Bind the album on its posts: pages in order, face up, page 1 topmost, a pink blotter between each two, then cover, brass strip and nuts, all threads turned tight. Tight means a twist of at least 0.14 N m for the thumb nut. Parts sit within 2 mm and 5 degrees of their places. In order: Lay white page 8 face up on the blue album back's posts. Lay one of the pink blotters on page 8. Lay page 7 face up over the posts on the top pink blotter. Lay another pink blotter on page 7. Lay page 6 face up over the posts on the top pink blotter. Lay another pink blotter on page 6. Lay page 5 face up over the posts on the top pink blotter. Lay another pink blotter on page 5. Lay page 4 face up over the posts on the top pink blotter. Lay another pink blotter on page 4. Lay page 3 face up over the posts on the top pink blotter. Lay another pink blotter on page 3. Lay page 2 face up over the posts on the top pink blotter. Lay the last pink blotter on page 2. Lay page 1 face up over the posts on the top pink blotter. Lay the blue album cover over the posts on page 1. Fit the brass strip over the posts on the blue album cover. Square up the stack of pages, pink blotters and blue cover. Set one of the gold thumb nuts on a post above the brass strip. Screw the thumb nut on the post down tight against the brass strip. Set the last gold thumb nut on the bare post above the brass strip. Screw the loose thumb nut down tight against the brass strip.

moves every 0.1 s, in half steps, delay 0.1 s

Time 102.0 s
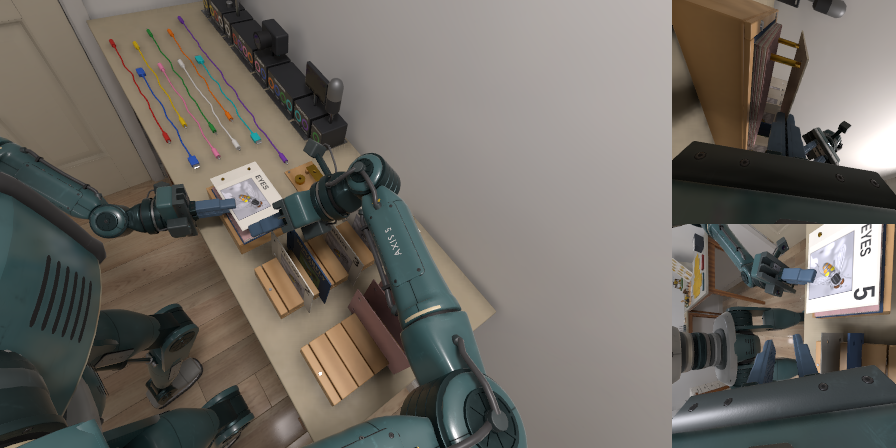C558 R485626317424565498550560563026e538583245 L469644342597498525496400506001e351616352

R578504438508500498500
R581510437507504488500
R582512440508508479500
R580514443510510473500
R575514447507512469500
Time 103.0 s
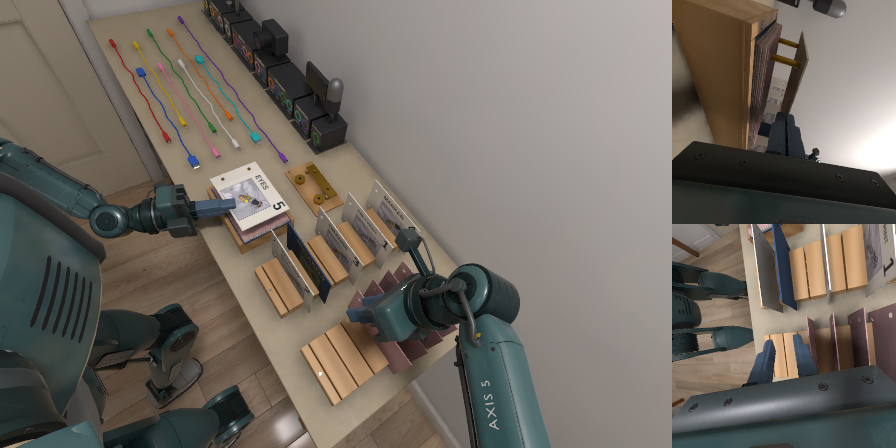C558 R530632285462590522577518561026e539574199 L469644342597498525496400506001e351616352

R570512451507510469500
R554508463506506475500
R534504476502504485500
R516502489501502494500 L500502500
hold
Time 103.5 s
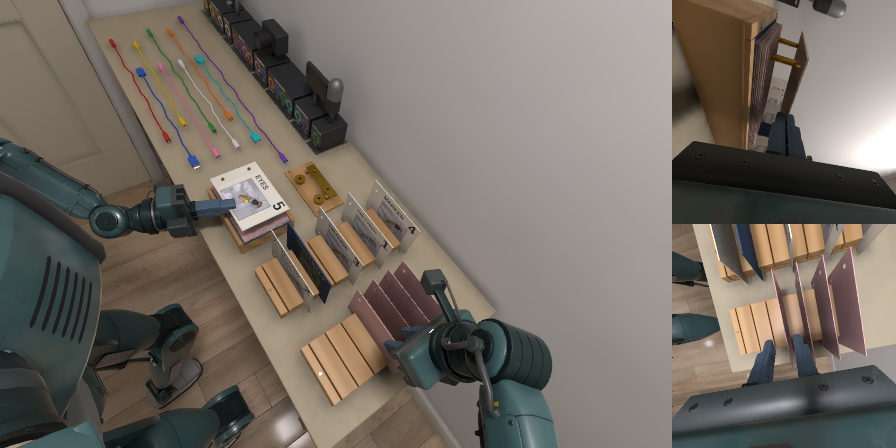C558 R542634277480594528582501557026e535572189 L469644342597498525496400506001e351616352

hold
hold
R500508500 L500504500
R500520500 L500508500
R500534500 L500512500
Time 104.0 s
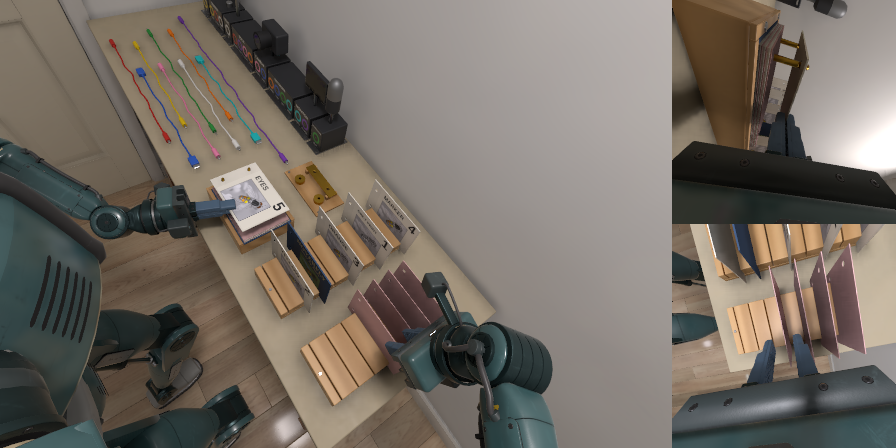C558 R542635276480594528582500557026e535572188 L469645342597498525496400506001e351616352

R502542501 L500514500
R502534501 L500514500
R500522500 L500510500
R499510502
R500504500 L500502500
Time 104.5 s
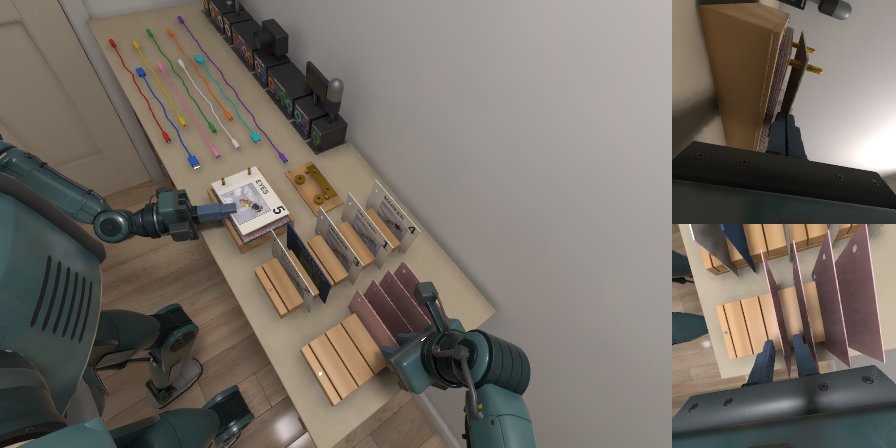C558 R543643277480594528582500557026e535574190 L469648342597498525496400506001e351618352

hold
R500500500500500500474 L500500500500500500510
L500500500500500500507
hold
hold
hold
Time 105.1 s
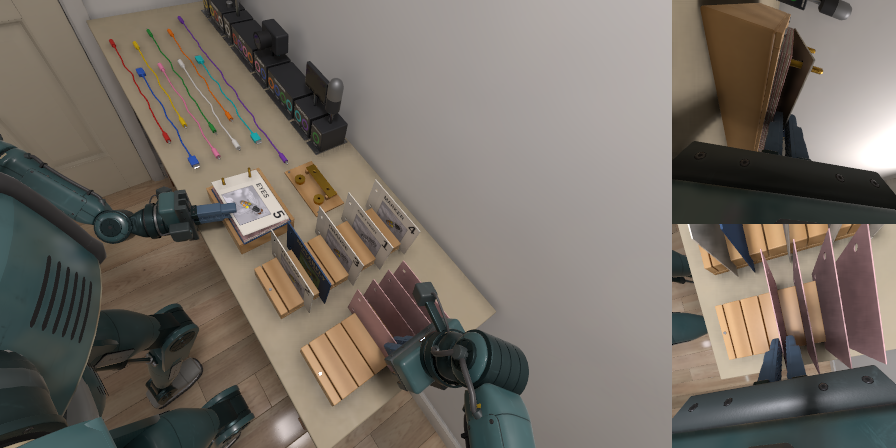C558 R543644277480594528582500557004e535575190 L469648342597498525496400506006e352618351

hold
hold
hold
R498486499 L501500491e503500502
R498466499 L502500482
R500440500 L503498469
